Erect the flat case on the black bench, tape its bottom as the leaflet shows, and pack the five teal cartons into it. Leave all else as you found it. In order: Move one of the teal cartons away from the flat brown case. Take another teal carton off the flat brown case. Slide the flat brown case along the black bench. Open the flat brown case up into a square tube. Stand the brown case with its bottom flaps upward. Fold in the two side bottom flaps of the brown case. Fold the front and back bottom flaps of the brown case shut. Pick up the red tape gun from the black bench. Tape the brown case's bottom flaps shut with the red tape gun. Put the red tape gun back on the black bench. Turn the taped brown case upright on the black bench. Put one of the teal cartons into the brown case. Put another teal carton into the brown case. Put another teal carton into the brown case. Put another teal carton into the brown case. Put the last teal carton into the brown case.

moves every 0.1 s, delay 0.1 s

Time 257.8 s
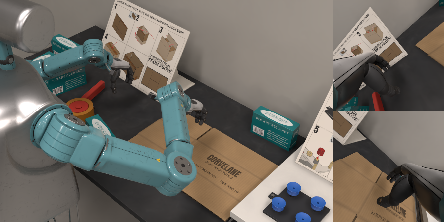C539 R526772560501600501574499567061t515509624i521585626m504585625e509735470 L465773618501600500436501423063t515492625i521414626m504414626e380749603

B500437498
B500438499
B500442499
B500449499
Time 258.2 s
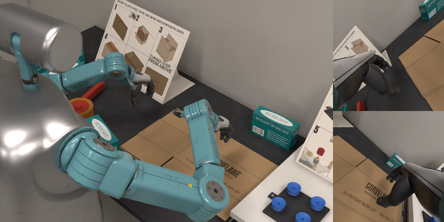C539 R545773538500600501574499567061t515509624i521585626m504585625e528735449 L484772597501600500436501423063t515492625i521414626m504414626e399749582

B500457499
B500466499
B500477499
B500490500
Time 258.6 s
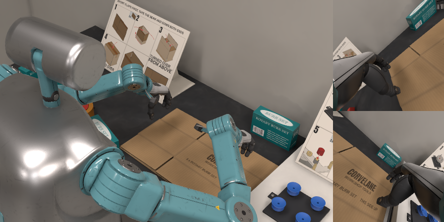C539 R559773523500600501575499567061t515509624i521585626m504585625e541735434 L498772582501600501436501423063t515492625i521414626m504414626e413749568

hold
hold
hold
hold
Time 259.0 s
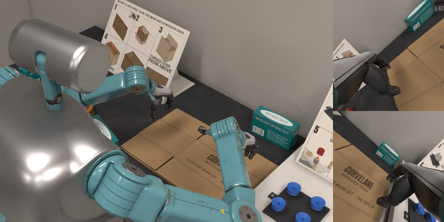C539 R560772522500600501574499567061t515509624i521585626m504585625e543735432 L499773581501600500436501423063t515492625i521414626m504414626e415749566

hold
hold
R502520502 L502520502
R505540503 L505539503500501500500
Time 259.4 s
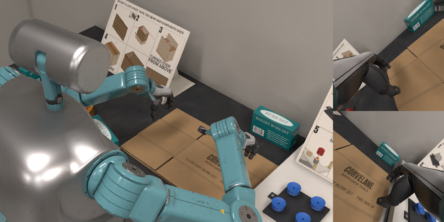C539 R560772521500600501575499567061t515509624i521585626m504585625e543735432 L500773580501600500436501423063t515492625i521414626m504414626e415749566

R504549503 L505549503
R503544502 L503545502
R501533500 L501533501
R500520500 L500520500
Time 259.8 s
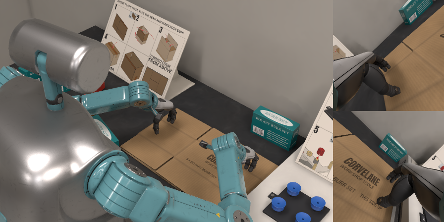C539 R562790522500600500574500567061t515509624i521585626m504585625e538742432 L501790581500600500435500424063t515492625i521414626m504414626e413754561

R500509500 L500509499
hold
hold
Rm500501500 L500501500
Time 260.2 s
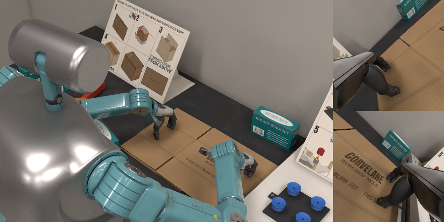C539 R562795523500600501574499567062t515508624i521585626m504585625e537743433 L501795581501600500435501424062t515492625i521414626m504414626e412755560

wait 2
Rt500499500 L500502500
Lt501501500
R500502499
R497502504 L497502505
R491502513 L491502513
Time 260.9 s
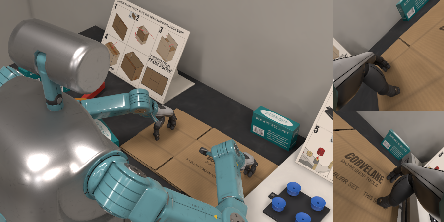C539 R562795523500600501575499567062t514508624i521585626m504585625e537743433 L501795582501600500435501424063t516492625i521414626m504414626e412755560

R486502520 L485502520
R485502523500499500500 L484502522500499500500
R485502523 L484502522
R485502523500499500500t502501501i500501500 L484502522i500501499
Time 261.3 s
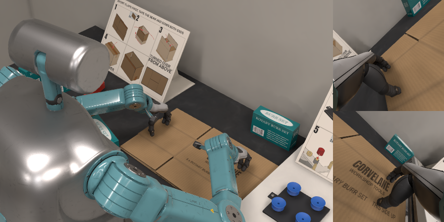C539 R557795531501600501574499567063t514507624i521585626m504586625e535744439 L496796589501600500435501424064t517493625i521414626m504414626e408754562

R485502523 L484502522500499500500t498499500
R485503523 L484502522
R488503518t502501500 L488502517i500499500
Rt503508500i500496500m500498500 L494501509
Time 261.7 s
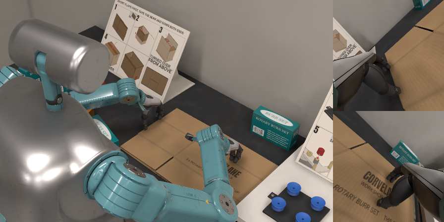C539 R551795540500600500573500568065t513506625i521586626m504586625e531745449 L490796598501600500436500423063t516493624i521415625m504414626e402752565

R498503503t503515499i500491499m500495499 Lt498498500
Rt503520498i500488499m500493499 Lt500499500
R500502500t502516499i500492500m500496500
Rt501494500i500507500m500504501 Lt501500500
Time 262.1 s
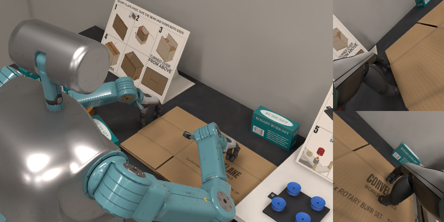C539 R550795541500600500573500568045t515518624i521576625m504580624e530745451 L489796599501600500436501423062t514492624i521414625m504414626e401752566

Rt500485501i500511501m500506501
Rt500481500i500512500 L500500500
Rt500484500i500504500
Rt500489500
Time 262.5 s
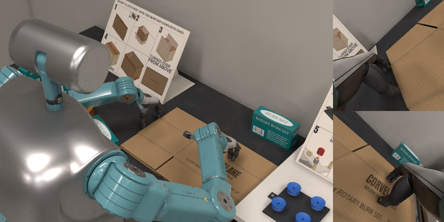C539 R551795541500600501573499568062t515508624i521587625m504585625e530745451 L489796599501600500436501423062t515492625i521414625m504414626e401752566

Rt500494500i500499500 L500502500
R500503499t500498500 L500503500
R500504499t500501500i500499500 L500504500
R499504501t500502500 L499504501
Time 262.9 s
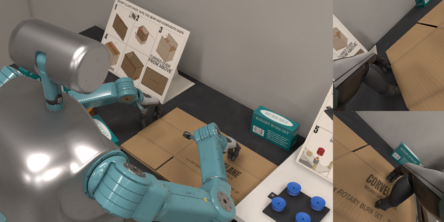C539 R551795541501600501573499568070t515501624i521586625m504585625e530745451 L489797599501600500436501423062t515492625i521414625m504414626e401752566

R494504508499499500500t500504500 L494504507500499500500
R488503516t500506500 L488504514
R484503520500499500500t501507500 L484505518500499500500
R483504521500499500500t502506500 L483505519500499501500
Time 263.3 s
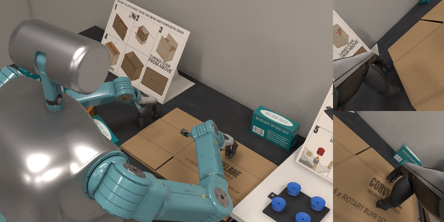C539 R548795546501600501573499568067t513503624i521586625m504585625e529744454 L486798603501600500437501422062t515492625i521414625m504415625e399751566

R484504521500498500500t503506500 L483505519500499501500
R485504521t504505501m501501501 L482505519500498501500
R484504521t505505501 L481506519
R485504520 L482505518t497499500
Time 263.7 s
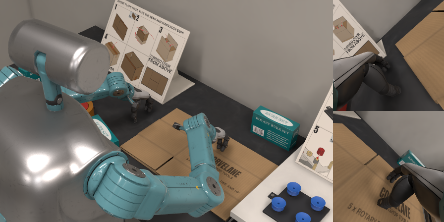C539 R542795554501600500572499570063t513507624i521586625m504585625e524743462 L479798610501600501438501421063t518493624i521414625m504415625e395749568

R490504513500499501500m500501500 L488505512t496499500
R495505506t506503501 L495505506
Lt496498500m499499500
Lt496498500
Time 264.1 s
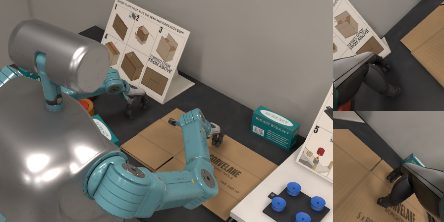C539 R539795558501600500571499571062t514509624i521586625m504585625e521742468 L476798614501600501439501421063t516493624i521414625m504415625e392748569

Rt506502500 L498505501500500500500t496498500
Lm500499500
R499504500t506501500
hold
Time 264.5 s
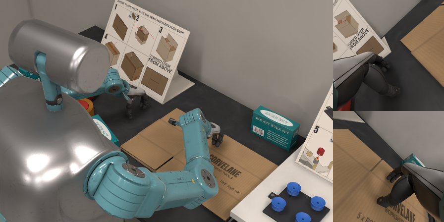C539 R539795558500600500571500571061t516509624i521586625m504586625e521742468 L476798614501600500439501421063t516493624i521414625m504414625e392748569

L499505500t496497499
R495504505 L496505504
R490504514t504500500 L490505512
R485504521 L484505519500499500500t498498500
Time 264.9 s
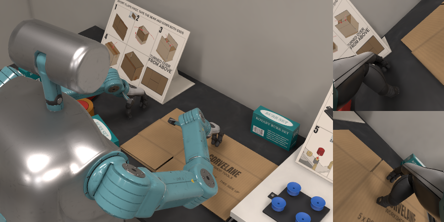C539 R538795559500600500571500571062t516509624i521586625m504586625e520742468 L475798615501600501439501421062t514491624i521414625m504414625e391748569

R484504522t503500500 L482505521
R484504522500499500500 L483505520500499501500t499500501m500500501
R485504522t502501500 L483505520
R485504522m501501501 L482505520
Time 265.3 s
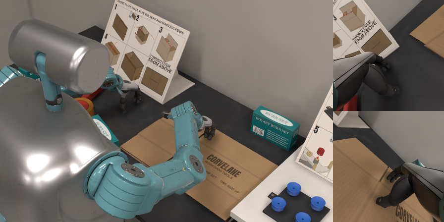C539 R532795569500600500570500571063t517508624i521586625m504585625e511737479 L468798624501600500440501420062t514492624i521414625m504415625e388745572

R484504522t501501500 L482506520500499500500t499499500
R487504517 L486506516t499499500m500499500
R493504509500499500500 L492506509t499499500
Rt500501500 Lt499499500
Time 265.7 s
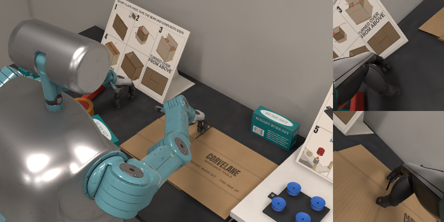C539 R527795576501600500570499572062t517508624i521586625m504585625e503731487 L463798630501600500441501420063t515492625i521414625m504415625e386743573

Rt499501501
hold
R499501500m501502501 L498503501t498498500
R500491500t498501500e510501495 L499490501497500499500
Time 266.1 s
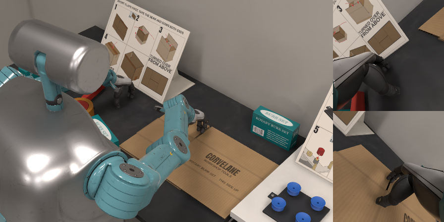C539 R527795576501600500570499572062t517508625i521586625m504585626e503731487 L463798630501600500441501419063t516492625i521414625m504415625e386743573

R500482500501500500500e517497494 L499475498493500496500t498501500i500497500m500496500
R500483500t499499499m500500499e513495497 L499464490486501490500t500503500m500497500
Rm499499499e505497499 L497465478480502486500t501503500m500498500
L493469465479504485500
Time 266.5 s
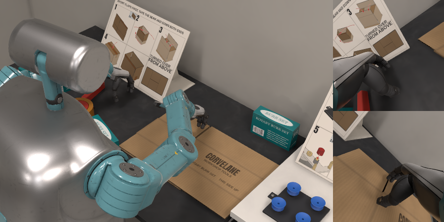C539 R527789576501600501570498572062t516509625i521586625m505586626e508730486 L463787627510598486440495420066t514493625i521412625m504411625e383739575

L490472455482505486500t501501500
L488474449485505487500
L487477446486505489500
L486481445488506490500
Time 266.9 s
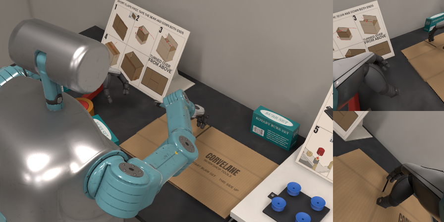C539 R527789576501600501570499572063t515508624i521586625m504586625e508730485 L458774605528587459432488427068t515494625i521412625m504411625e364732572

L485484444490507490500
L484487442491508489500
L484492442493510488500e469500471
L482501445495513487500e475516462
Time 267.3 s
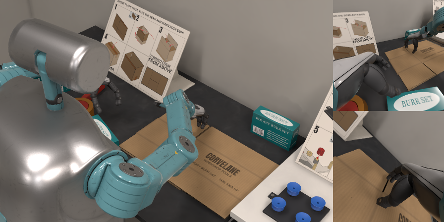C539 R527789576501600501570499572063t515508624i521586625m504586625e508730485 L452768583534578448424490435068t515494625i521412625m504411625e352727566

L482508452496515486500
L488507471498510490500
L495503489
hold
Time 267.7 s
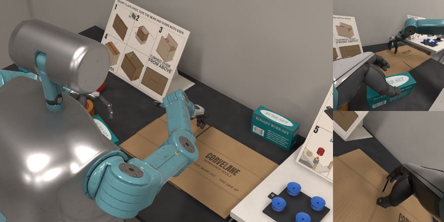C539 R527789576501600501570499572063t515508624i521586625m504586625e509730485 L446770567537570439414500448068t515494625i521412625m504411625e344734551

L500501500499501500500
hold
hold
hold
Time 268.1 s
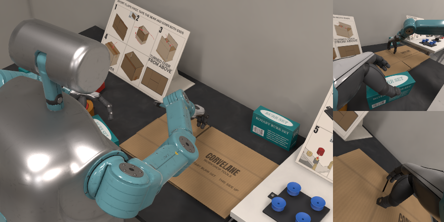C539 R527789576501600501570499572063t515508624i521586625m504586625e509730485 L446770567536570438414500449068t515494625i521412625m504411625e344734551

hold
L503513497
L506526494500499500500
L505528495
L502522499
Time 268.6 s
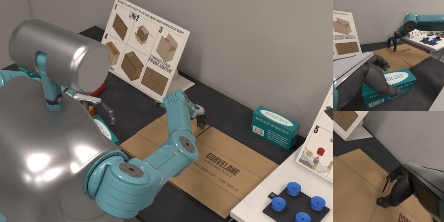C539 R527789576501600501570499572063t515508624i521586625m504586625e509730485 L448777566537570438414500449068t515494625i521412625m504411625e345737551

L500513500
hold
hold
Lt500498500i500504500m500503500
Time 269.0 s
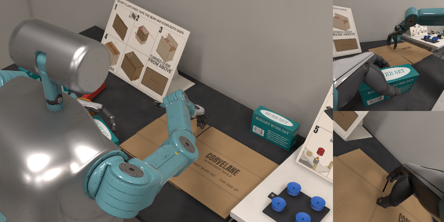C539 R527789576501600501570499572063t515508624i521586625m504586625e509730485 L448781565537570439414500448068t515494625i521412625m504411625e347740549

Lt500492500i500510500m500508500
Lt500489500i500513500m500512500
Lt500489500i500512500m500512500
Lt500491500i500505500m500505500
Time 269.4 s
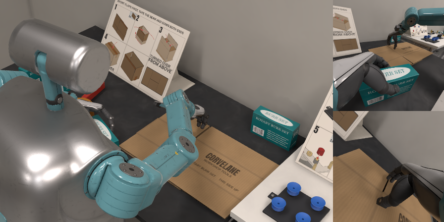C539 R527789576501600501570499572063t515508624i521586625m504586625e509730485 L448781565537570439414500448050t515486625i521422625m504421625e347740549

Lt500501500i499500500m500500499
Lt501491499i499506499m500503499
Lt501481496i499513498m500507498
Lt502473494i500518496m500510498
hold
Lt502473494i500520496m500511498
Lt502473493
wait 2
L494489498500498500500t502475494i499517496m500509498
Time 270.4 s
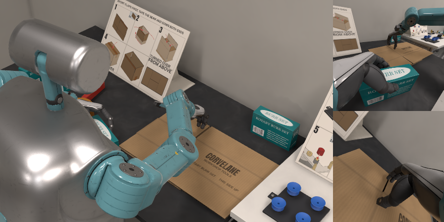C539 R527789576501600501570499572063t515508624i521586625m504586625e509730485 L448781565537570439414500448044t515483624i521425625m504424625e347740549

L487480495500495500500t501476495
L473484491500491500500t502477495i499515497
L462494488500489500500t502479496m500508498
L466503489500490500500t503480496i500514497
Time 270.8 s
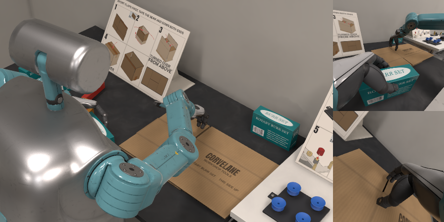C539 R527789576501600501570499572063t515508624i521586625m504586625e509730485 L442776564541570442418500442044t514483624i521425625m504424626e340735543

L478507493500493500500
L491511497500496500500t503481496i500513497
L498513499t502485498i500510499m500506499
L500509499t500495500i500503500m500502500
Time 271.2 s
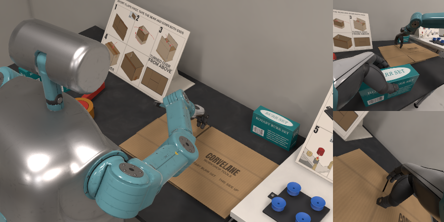C539 R527789576501600501570499572063t515508624i521586625m504586625e509730485 L432779561548570447425500433044t515484624i521425625m504425625e334734529

Lt499500500i500499500m500499500
Lt500501500i500498500m500498500
Lt500501500i500498500m500498500
Lt500502500i500498500m500498500
Lt500505500i500495500m500495500
Lt500508500i500491500m500491500
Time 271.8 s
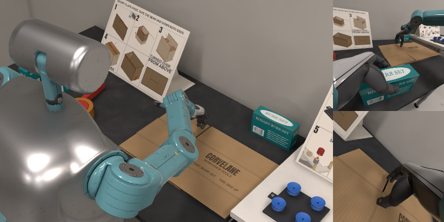C539 R527789576501600501570499572063t515508624i521586625m504586625e509730485 L432781561548570447426500433050t514487625i521422626m504422626e334735528

Lt501506500
Lt501503500
hold
hold
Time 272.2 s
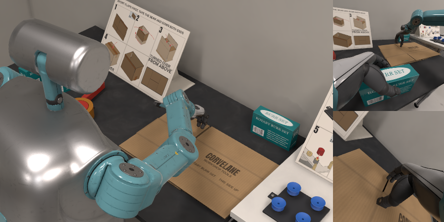C539 R527789576501600501570499572063t515508624i521586625m504586625e509730485 L432781561548570447426500433065t515494625i521413626m504413626e334735528

hold
Lt500499500
L500497500
L500481500
L500467500
L500474500
L500490500
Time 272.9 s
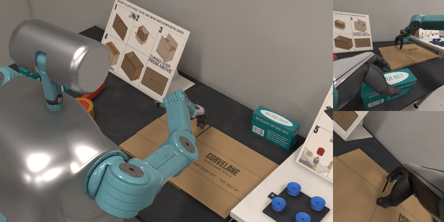C539 R527789576501600501570499572063t515508624i521586625m504586625e509730485 L432772561547570447426500433065t515493625i521413626m504413626e333731529

hold
L500500500
hold
R504497491499502494500t500495500i500505500m500505500 L511499509503501498500t500499500m500501500
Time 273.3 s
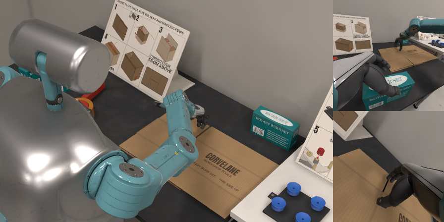C539 R527789576501600501570499572063t515508624i521586625m504586625e509730485 L432771561547570447426500433065t515493625i521413626m504413626e333731529

R511493475497506484500t500489500i500511500m500511500e522505485 L530497524508504494500t500494500i500503500m500502499
R520493460496508479500e533506476 L544498536511504494500t500499500i500500499m500501500
R529495452496505479500e537507469 L549504540511502498500t500494500i500504500m500503500
R534496449496502482500e537508464 L549509539511500502500t500502500i500499500m501500500
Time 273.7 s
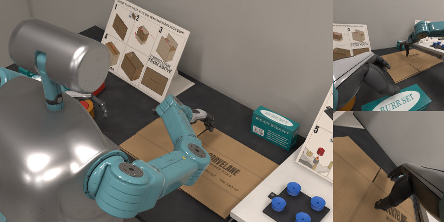C539 R535787562526596496573483567083t515498624i521596625m504596625e520733476 L448772573550573454423513438060t515489625i521415625m504415626e342736547

R537497449495500485500e535504462 L549512538511498505500e543513544
R538498450494498486500e533501461 L549516538511496509500m500499500e550522533
R539499450494497485500e531498459 L549518537511494513500e558528525
R540500451493495485500e529496458 L547519533513492517500e563527518
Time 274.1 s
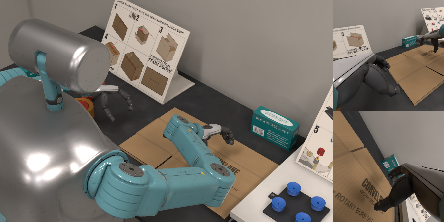C539 R549785543544589491567474569085t515497624i521596625m504597625e531734463 L466777587543583465423514438062t515491625i521414625m504415625e357741559

R541500452492493484500e526493457 L542520527514489522500
R539501459490490483500e521491462 L531519518515487525500
R533504468487486481500e516490470 L519516508515487526500
R522505480488487484500 L509511501512489520500
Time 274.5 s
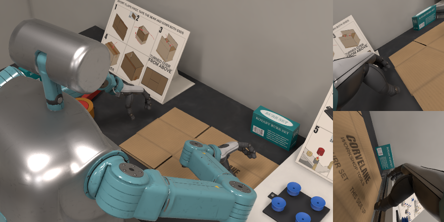C539 R566785524566574487551469580085t515497624i521596625m504597625e542732445 L480786598518598488430504428062t515491625i521414625m504414625e383750565

R510503491493493492500 L503505499506494510500
R502500499498498498500 L500501499502498503500
R500499501
hold
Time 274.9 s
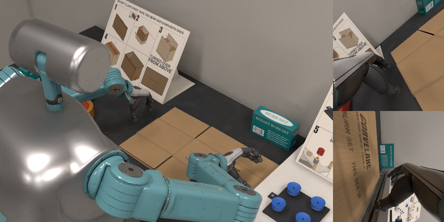C539 R570786520575565488539471587085t515497624i521596625m504597625e544730440 L481788598505600497436501423062t515491625i521414625m504414625e393752565

R501501500 L500502500
R506506500 L500507500
R511511500 L500512500
R514513499 L500514500500499501500
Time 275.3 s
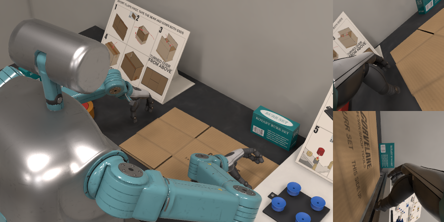C539 R573788520575566488540471587085t515497624i521596625m504597625e544731440 L481791598505600497436501423062t515491625i521414625m504414625e393753564

R515513499 L500515500
R515513499 L500515500
R513512500502500501500 L500514500
R505506503505500505500 L500509499
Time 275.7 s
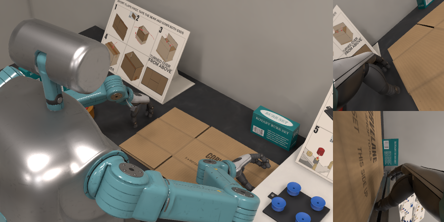C539 R579793520574566488540471587085t515497624i521596625m504597625e543732440 L481797598504600497436500423062t515491625i521414625m504414625e393754562

R496500506508500509500
R491497507510500511500 L499500500
R491497507511500511500e503497493
R492497502512500512500e505496487 L495500499
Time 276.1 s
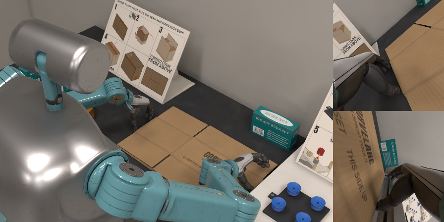C539 R577793522566575496544466583085t515497624i521596625m504597625e543732439 L481798598504600497436500423062t515491625i521414625m504414625e393755562

R492497497513500514500e505497481 L491500497t500501500
R489497493511499512500 L488500495
R488497492509500509500t502501501 L487500493i500501500
R486499492505500505500 L485500492t501501500
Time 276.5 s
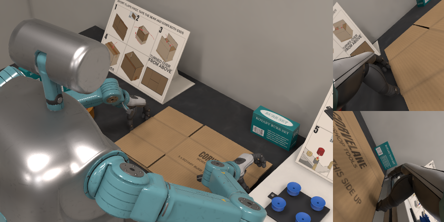C539 R572792521552585510549461577085t513497624i521596625m504597625e545731432 L477797597504600497436500423062t514491625i521414625m504414625e389754562

R485500492t503501501 L484501491t502501500
R484500491500500501500 L484501490
R484500491t504500500 L485500490
R490500494 L491500494i501501500
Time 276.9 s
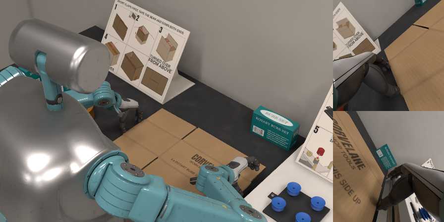C539 R565792517549586513551460576084t513498625i521596625m504597625e545732426 L470797593504600497436501423062t514491625i521414625m504414625e380754560

hold
Rt504500500
Lt502501500
Rt504500500
R497500503 L498500502
R492500507t505499499 L493500506
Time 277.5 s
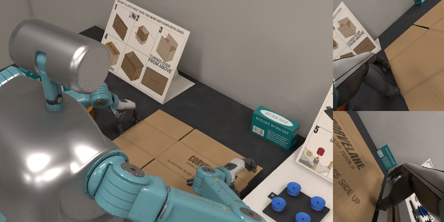C539 R564792517549586513551460576084t514498625i521596625m504597625e545733425 L469797592504600497436500423062t515492624i521415625m504414625e379754560

R488500510e498503512 L490501509t502501500
R487500511e498503514 L489501511
R493499507500501501500 L488499511499500499500
R503496498500501503500t505501501 L487496511497501498500
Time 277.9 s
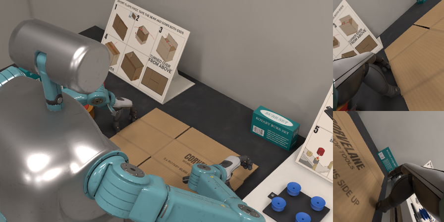C539 R561792520549586513551460576085t515496623i521596625m504597625e544734429 L465797596504600497436500423063t515493624i521415625m504414625e376752561

R507494490500502509500t503502501i500499500m500499500 L488492509492502495500t500495500i500505500m500505500
R504494486499504517500t499501501 L491489505483504490500
R499496484498506523500t497501500 L493488501478505486500t499495500
R496501481498506525500t496500500 L493490500476506484500t500495500i499503500
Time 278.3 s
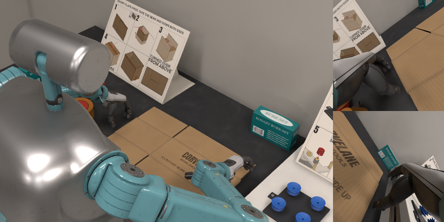C539 R561791517537592511558468575083t519498624i521596625m504596625e546730426 L461795598511598484434495425056t516490624i522419625m504418626e370746564

R496506481498505525500 L494495499475506484500t500485499i499509499m500505499
R498509485498505525500e505487489 L495500500475505484500t500499500i500499500m500501500
R500508491498505519500 L497502500481504487500i500497500m500499500
R500503496499503509500 L499501500491502493500
